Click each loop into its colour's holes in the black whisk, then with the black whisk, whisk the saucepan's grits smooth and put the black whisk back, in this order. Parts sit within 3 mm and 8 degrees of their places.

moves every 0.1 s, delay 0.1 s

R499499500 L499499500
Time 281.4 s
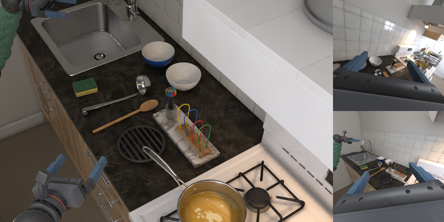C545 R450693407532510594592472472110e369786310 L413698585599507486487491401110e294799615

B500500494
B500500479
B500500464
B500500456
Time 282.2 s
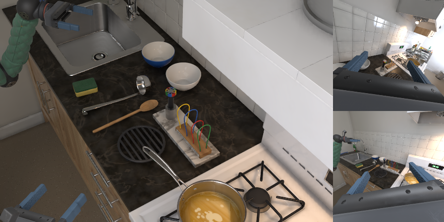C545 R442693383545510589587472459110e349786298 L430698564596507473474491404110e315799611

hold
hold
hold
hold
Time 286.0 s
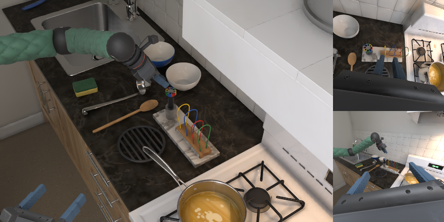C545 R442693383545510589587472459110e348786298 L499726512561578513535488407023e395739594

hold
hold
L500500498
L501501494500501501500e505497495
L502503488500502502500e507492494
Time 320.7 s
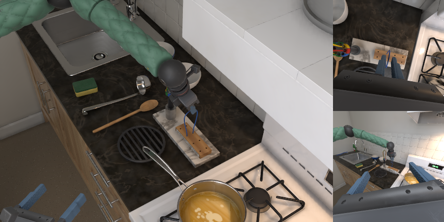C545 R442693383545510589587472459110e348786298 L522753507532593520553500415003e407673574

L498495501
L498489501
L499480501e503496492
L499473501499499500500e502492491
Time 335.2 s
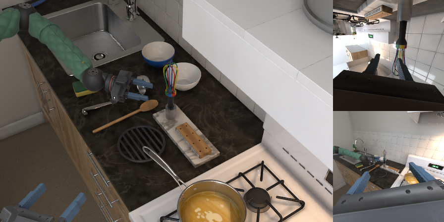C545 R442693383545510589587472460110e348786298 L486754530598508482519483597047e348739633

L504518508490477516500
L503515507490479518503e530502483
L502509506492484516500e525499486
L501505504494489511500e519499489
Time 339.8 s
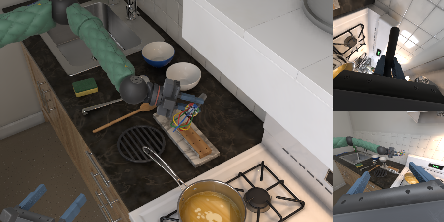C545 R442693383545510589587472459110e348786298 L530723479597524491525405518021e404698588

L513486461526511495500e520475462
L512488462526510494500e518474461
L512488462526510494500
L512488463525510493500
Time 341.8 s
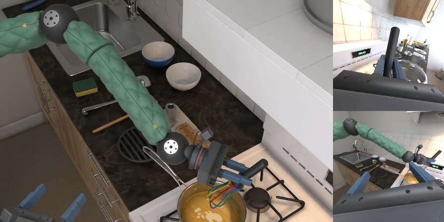C545 R442693383545510589587472460110e349785298 L555713406592509462462500408021e419665513

hold
hold
L498500501
L496504502
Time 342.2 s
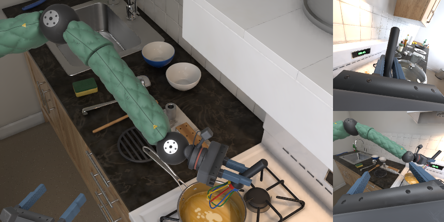C545 R442693383545510589587472459110e349785298 L555713405592509462461500408021e419665513

L492510504
L487520507501500500500
L484529508
L482533508
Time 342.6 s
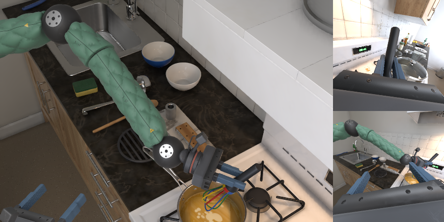C545 R442693383545510589587472460110e349785298 L551723407592510462462501408021e420669517

L483533508e507525503
L487530506e506523498
L492525504e506524495
L496520502e506524493
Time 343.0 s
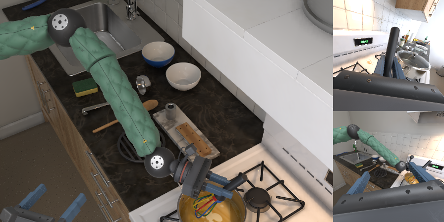C545 R442693383545510589587472459110e349785298 L545736410592510462461501408021e422675520

L500514498e505522488
L507506478e506528470
L516501463e507539457
L531498481e506540464
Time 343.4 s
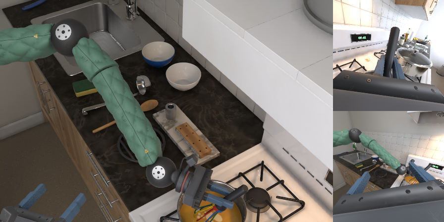C545 R442693383545510589587472459110e348785298 L548741403592510461461501408021e423680517

L538498516e504533486
L516496545
L484496550500500500500
L460495519
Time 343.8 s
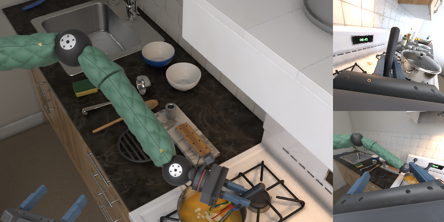C545 R442693383545510589587472460110e349785298 L556741414592510462462501408021e424686522

L454496477
L481499447
L520500447e504525433
L545500487e503530455
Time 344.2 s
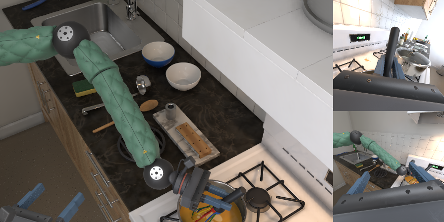C545 R441693383545510589587472459110e348786298 L547740401592510462461501408021e424684518

L547498538e502527498
L511495567e502507539
L470495562e497490556
L445493516e496485528
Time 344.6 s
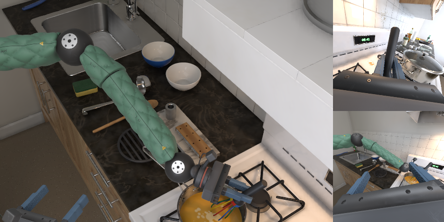C545 R443694383544510589587472460110e349785298 L558742415592510462462501407021e424689518

L444495466e500492485
L478500434e504508445
L516502432e505525428
L547502470e504535443
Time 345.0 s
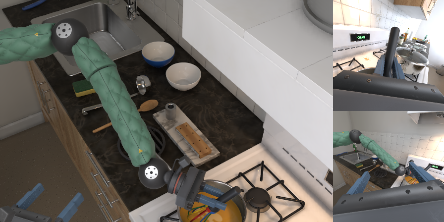C545 R441693382545510589587472459110e348786298 L545741396592510462461501408021e424685511

L557499520e503535474
L535495559e503519516
L500493572
L464492549
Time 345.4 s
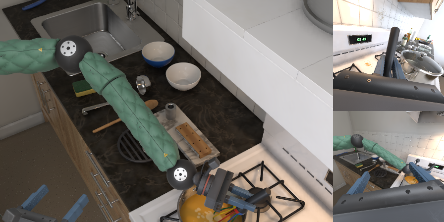C545 R443693383544510589587472460110e350785298 L562742410592510462462501407021e424691511

L443496507
L456499461e500495479
L485501436e504510444
L523501449e505525437
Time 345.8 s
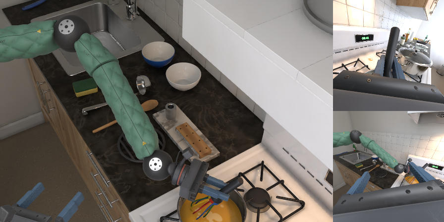C545 R441692383545510589587472459110e348786298 L544740407592510461461501408021e423683525

L549500488e504534454
L540497535e503524496
L511495561e501508533
L476493544e499495537
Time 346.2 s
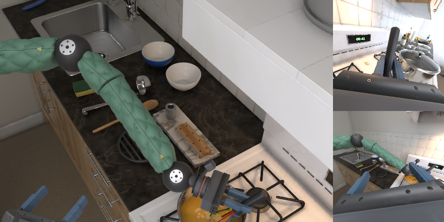C545 R443694383544510589587472460110e349785298 L559742411592510462462501408021e424689518

L454494507e498491517
L466498466e501501476
L494501448e504515448
L525503465e503525450
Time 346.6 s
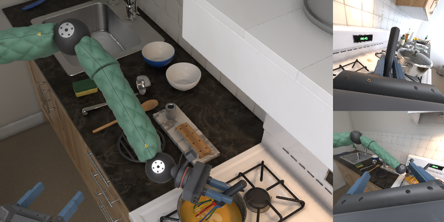C545 R441692383545510589587471459110e348786298 L546740405592510461461501408021e423684522

L541500503e504528470
L526497539e502517508
L499495554e500504534
L469494532e499494529
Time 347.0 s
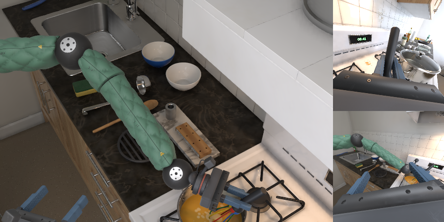C545 R443693383544510589587472460110e349785298 L558741412592510462462501408021e424688520

L454495494
L473498459
L504501447
L534502474
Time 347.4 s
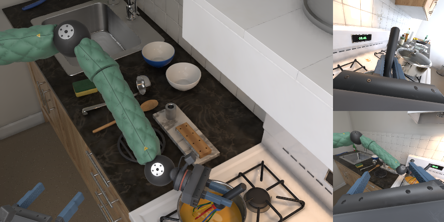C545 R441692383545510589587472459110e348786298 L546740403592510462461501408021e423685520

L546499517e503528478
L522497554e501512522
L485495562e499496548
L454493527e497488534
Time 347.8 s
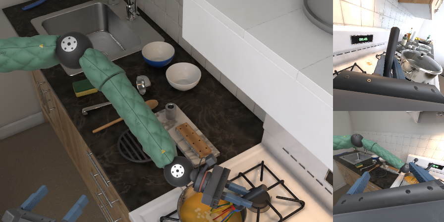C545 R443693384544510589587472460110e349785298 L557741415592510462462501408021e424688524

L444495476e499491494
L475499442e503505451
L517502437
L547502475
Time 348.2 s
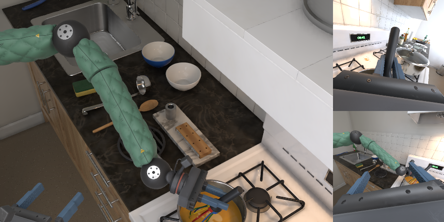C545 R441692383545510589587472459110e348786298 L544740400592510461461501408021e423684519

L555500525
L531495565
L492494574e499498554
L456493544e496485546
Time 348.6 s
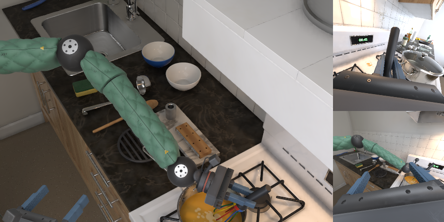C545 R443693384544510589587472460110e349785298 L560742416592510462462501408021e424690523

L439495500e496484518
L455499453
L486502431
L525503445
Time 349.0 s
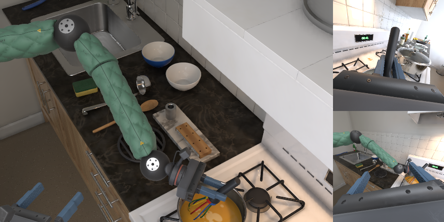C545 R441692383545510589587472459110e347786298 L542740406592510461461501408021e423683526

L551501481e503533446
L548497531e502526487
L529494562e503516520
L512493553
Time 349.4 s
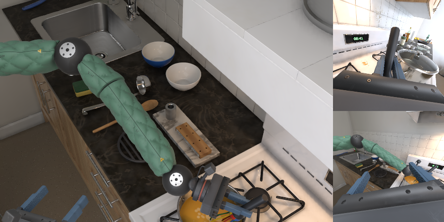C545 R443693383544510589587472460110e349785298 L562742409592510462462501408021e424691516

L501495519
hold
hold
hold
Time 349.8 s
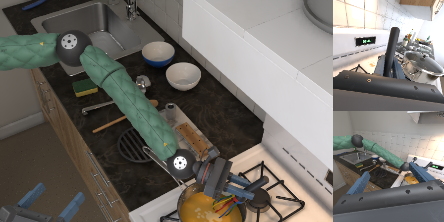C545 R441693383545510589587472459110e348785298 L562740412592510462461501408021e424691517

hold
L499497507
L498496507
hold
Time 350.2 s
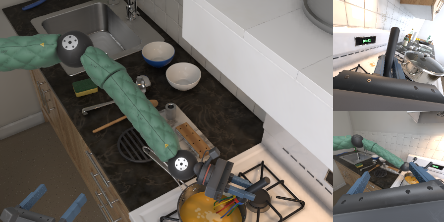C545 R442693383545510589587472460110e349785298 L562741414592510462462501408021e424692518

hold
hold
hold
L471498508
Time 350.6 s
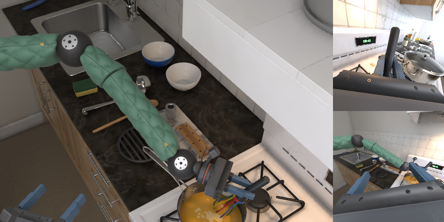C545 R442693383545510589587472459110e348785298 L562741413592510462462501408021e424692518

L447497508
L452495482
L477497451500501500500e503505455
L513499453e504518441
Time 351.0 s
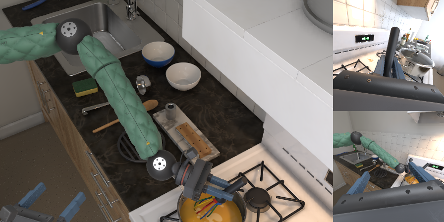C545 R441692384545510589587472459110e348785298 L546740409592510461461501408021e423686526

L541500482e504529452
L537499524e503524491
L513498552e501511527
L480495545e499497536
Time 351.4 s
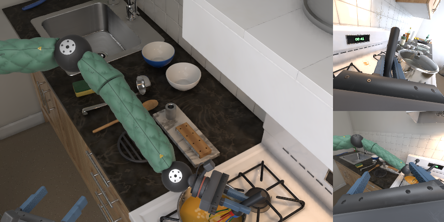C545 R443694382544510589587472460110e349785298 L559742406592511462461501408021e424691512

L458494514
L465496473
L490499450
L521503462
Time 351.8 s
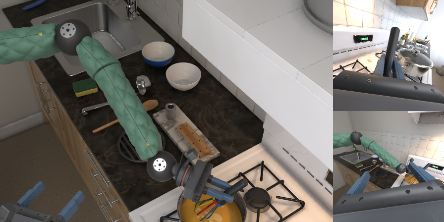C545 R441692384545510589587471459110e348785298 L547739407592510461461501408021e423686523

L541501496e502527465
L530498537e501516504
L501495558e501503535
L468493539
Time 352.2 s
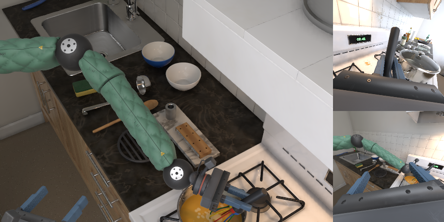C545 R443694383544510589587472460110e349785298 L558741412592510462461501408021e424690521

L449495500
L467498457
L501500438e505517435
L536503466e504527442
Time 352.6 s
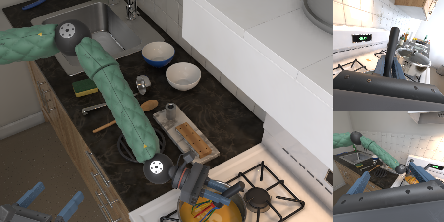C545 R441692383545510589587471459110e348786298 L545740404592510461461501408021e424686523

L553500514e503531472
L530497557e502516520
L491495571
L455493540
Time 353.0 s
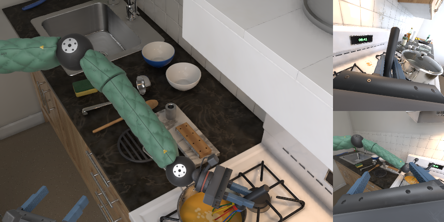C545 R443693383544510589587472460110e349785298 L559741416592510462461501408021e424689525

L438495493
L458498448e503500465
L494501429e506513432
L532504448e505527431
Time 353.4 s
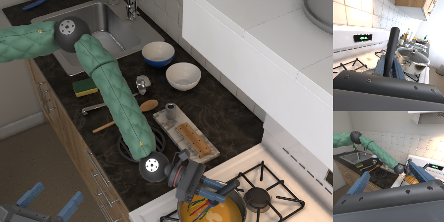C545 R441692383545510589587471459110e348786298 L542739405592510461461501408021e423685525

L556501489e503535450
L550496538e503527490
L523494568
L484493565
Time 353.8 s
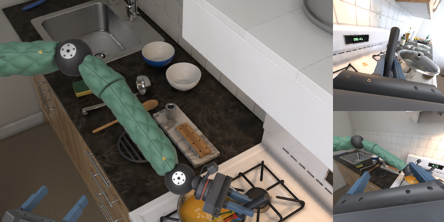C545 R443694383544510589587472460110e349785298 L562741410592510462461501408021e424692517

L451495534
L447497484
L464501445e503501461
L505503439e505516436
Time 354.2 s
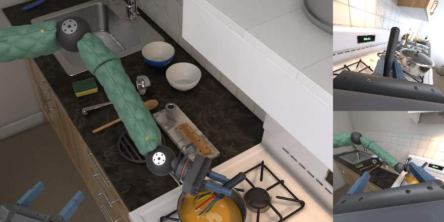C545 R441692384545510589587471459110e348785298 L545740411591510461461501408021e423687529

L541501465e504528438
L545498514
L527496553
L492494556
